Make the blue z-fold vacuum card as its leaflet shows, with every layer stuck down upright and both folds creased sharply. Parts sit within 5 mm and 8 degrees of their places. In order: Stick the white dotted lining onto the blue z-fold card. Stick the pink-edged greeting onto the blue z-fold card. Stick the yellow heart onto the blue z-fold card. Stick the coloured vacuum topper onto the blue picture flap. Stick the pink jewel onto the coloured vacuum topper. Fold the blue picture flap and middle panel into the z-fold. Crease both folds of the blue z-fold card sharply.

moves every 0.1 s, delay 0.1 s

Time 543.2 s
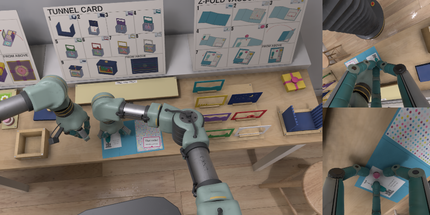C567 R454769338500600500515500401033t500476633i522513632m480512632e520698316 L435728321516597479402512484003t500509647i508495647m492495646e377650286

Rt500502500
R501498498
R501490498i500500502
R501481499i499499501m499500501
R504471500501500500500t500503498i496498498m504498498
R510466500502498500500t500501500i498499499m501499500
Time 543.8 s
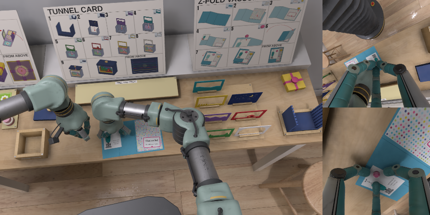C567 R454766338500600500515500401032t500477633i522513634m479512633e521695317 L435728321516597479402513484003t500509647i508495647m492495646e377650286

R525464502505495499500
R540465504508492499500t500499501
R552466506509491499500
R557467506510490499500t500499500
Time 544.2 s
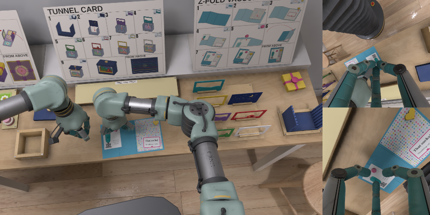C567 R463754339500600507521507403029t500478633i520512632m480511633e534688321 L435728321516597479402513484003t500509647i508495647m492495646e377650286

R559468507510489499500
R558468506511488499500 L502499500500501500500
R558468506511488499500 L506504504502505501500
R558467506511489499500 L513509509504509502500
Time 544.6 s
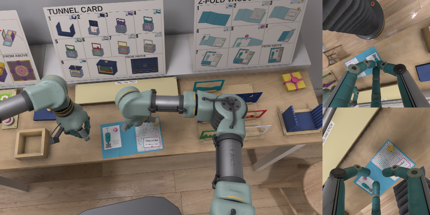C567 R480745342499598518532517407030t500477633i520512632m480511633e550683321 L435728321516597479402512484003t500509647i508495647m492495646e377650286

R558468507511489499500 L519514514507514503500
R558468507511489499500 L523517518508517503500
R556469507510489499500 L524519520509518504500
R553471506510490499500 L524520520509518504500
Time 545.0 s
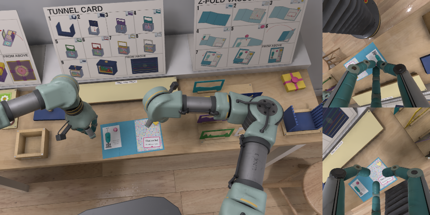C567 R502733345496595532546530416030t500477633i520512632m480511633e576676313 L441733326510598484401510502003t500509647i508495647m492495646e386655292

R543475504508492499500 L524519520510519504500
R531481502506494499500 L524520519509519503500
R517488501 L522524519509517503500
R507494500 L519529516508515503500
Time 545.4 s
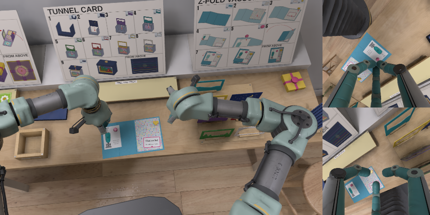C567 R516725347494592540554537424030t500477633i520512632m480511633e588673306 L450740334503600493403504524003t500509647i508495647m492495646e396661296

L513532511506511502500
L508532506e516524503
L503529502502503501500
L501524500
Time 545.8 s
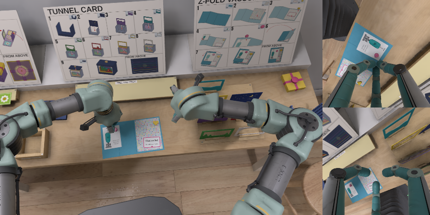C567 R518724348494591540554537424030t500477633i520512632m480511633e589673306 L454750338500600498406500535003t500509647i508495647m492495646e401667298

L500515498
hold
hold
hold
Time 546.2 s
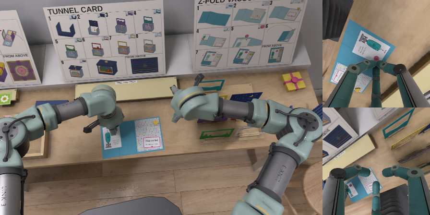C567 R518724348494591540554537424030t500477633i520512632m480511633e589673306 L455757338499600499407500536003t500509647i508495647m492495646e403672298

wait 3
R498499498 L498498499
hold
hold
R498498499
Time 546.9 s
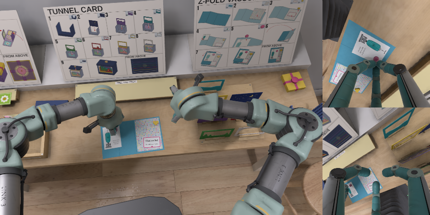C567 R517724348494591540554537424030t500477633i520512632m480511633e589673306 L454757338499600499407500536003t500509647i508495647m492495646e403672298

hold
R499498499
hold
L500503499
L500511499
L500517499
L500518498
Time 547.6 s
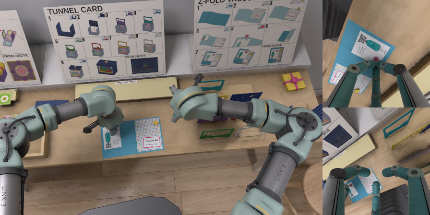C567 R517724348494591540554537424030t500477633i520512632m480511633e588673306 L454758338499600499407500536003t500509647i508495647m492495646e403673298

L500514499
L500511498
L499509499
L499508499
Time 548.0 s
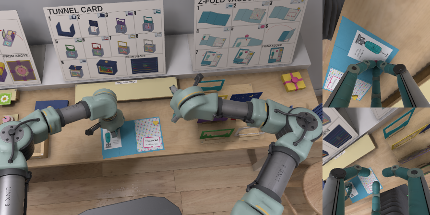C567 R517724348494591540554537424030t500477633i520512632m480511633e588673306 L455764338499600499407500536003t500510647i509495647m492495647e405677297

L499509499i499501500
L499508498
Lm499500500
Li498502499
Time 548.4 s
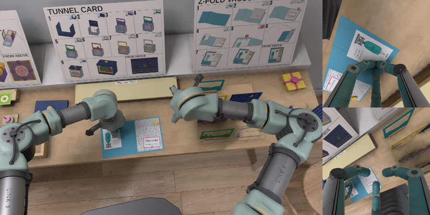C567 R517724347494591540554537424030t500477633i520512632m480511633e588673306 L454764338499600500407499536004t500509646i510494647m492495646e405678297

hold
Li497502500m499501501
hold
Lt500498499i496503498m502502499
Lt500495498i493504496m506504497
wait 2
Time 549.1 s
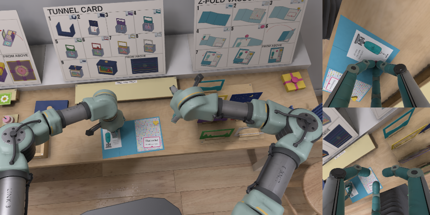C567 R517724347494591540554537424030t500477633i520512632m480511633e588673306 L454765338499600500407499536003t500509646i510494647m493495646e405678297

Lm505504497
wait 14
Rt500498502i502501502m498502502
Rt500486510i513507510m487508510
Rt500467516i531518516m469518516
Rt500455513i544525512m456526512
Rt500455504i539523504m460523504
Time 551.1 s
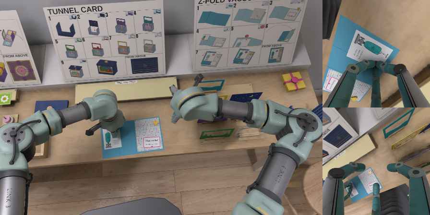C567 R517724347494591540554537424090t500447648i546527648m454527649e588673306 L454765338499600500407499536003t500509646i510494647m493495646e405678297

Ri525514498
hold
hold
hold
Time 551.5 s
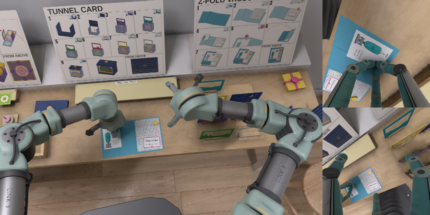C567 R517724347494591540554537424142t500419647i571541646m429541647e588673306 L454765338499600500407499536003t500509646i510494647m493495646e405678297

Rt500512500i492496500m507496500 L499508498
Rt500514500i489494500m510494500 L499509498
Ri490494500m510494500 L499510498
Rt500506499i491494499m509495499
Rt500504500i490494500m509495500
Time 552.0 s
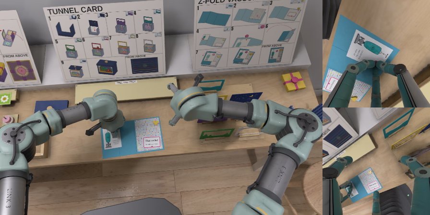C567 R517724347494591540554537424120t500433647i559534647m441534647e588673306 L454765339499600500407499536003t500509646i510494646m493495646e405678297

Rt500505500i490494500m509495500
Rt500506500i489494500m510494500
Rt500507500i489494500m510494500
Rt500507500i490494500m510494500
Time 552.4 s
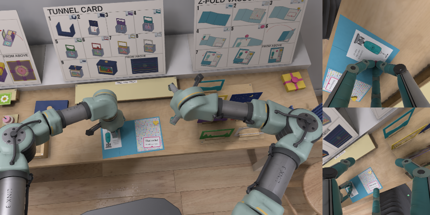C567 R517724347494591540554537424097t500440647i547527647m452528647e588673306 L455765339499600500407499536003t500509646i510494646m493495646e405678297

Rt500508500i489494500m510494500
Rt500508500i489494500m510494500
Rt500508500i490494500m510494500
Rt500508500i490494500m511494500 L499510497
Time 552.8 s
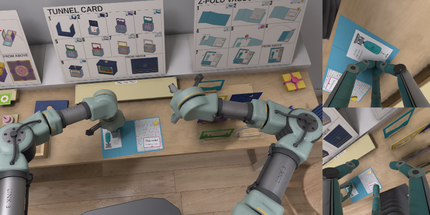C567 R517724347494591540554537424073t500449647i534520647m463521647e588673306 L455765339499600500407499536003t500509646i510494646m493495646e405678297

Rt500511500i489494500m511494500
Rt500512500i489494500m511494500
Rt500512500i489494500m511494500
Rt500512500i491495500m511494500
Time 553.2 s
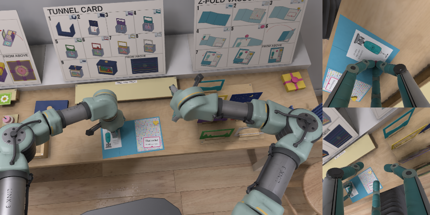C567 R517724347494591540554537424049t500461647i524514647m474515647e588673306 L455765339499600500407499536003t500509646i510494646m493495646e405678297

Rt500512500i495497500m505497500
Rt500513500i497498500m505497500
Rt500507500i498499499m502498499
Rt500507497i488493495m513492494
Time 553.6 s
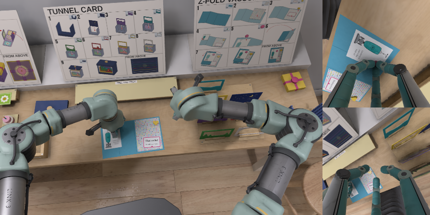C567 R517724347494591540554537424028t500475647i517510647m482511647e588673306 L455765339499600500407499536003t500509646i510494646m493495646e405678297

Rt500503500i499500500m501499500
Rt500509497i491495496m510495496
Rt500516493i484491489m516491489
Rt500501500i501500500m499500500
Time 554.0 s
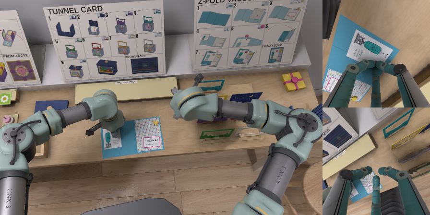C567 R517724347494591540554537424005t500486644i507504642m493504642e588673306 L455765339499600500407499536003t500509646i510494646m493495646e405678297

Rt500495503i509505504m491505504
hold
hold
hold
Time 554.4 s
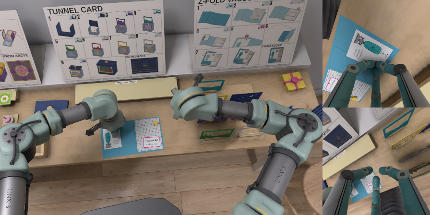C567 R517724347494591540554537424019t500482646i515508646m485508646e588673306 L455765339499600500407499536003t500509646i510494646m493495646e405678297

hold
hold
R499500501
hold
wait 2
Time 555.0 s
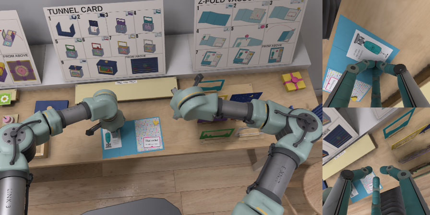C567 R517724348494591540554537424021t500481647i516509646m484509646e588673306 L455765339499600500407499536003t500509646i510494646m493495646e405678297

L499501497
L499492497
L499481497
L501472499m506504496
L509471505t500502501i501500501m498499501
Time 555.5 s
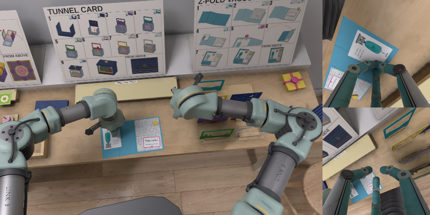C567 R517725348494592540554537424021t500481647i516509646m484509646e588673306 L455760339499600499407499536000t500507646i507496645m493496645e404675298

L520479511
L531491518
R500499499 L538502522
L534507520500499500500
